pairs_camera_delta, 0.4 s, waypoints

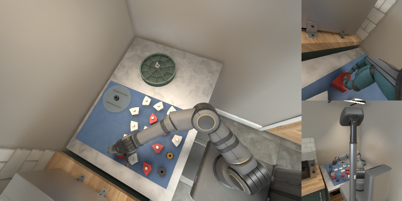R -175 281 768, 9 52 85, -99 -6 14, 11, tips 13 23 104, 13 57 105, 5 36 62. Base. Camera 855, -10 -36 -93

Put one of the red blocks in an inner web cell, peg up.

position x=+2 y=+3 z=+8 rotation rx=+0.1 ry=+0.0 rz=+0.0 grip=-9 thumb thumb_x=+0 thumb_y=+7 thumb_z=+0 index index_x=+0 index_y=-7 index_z=+0 middle middle_x=+0 middle_y=+0 middle_z=+0 | base forward=+0 left=+0 turn_left=+0.0
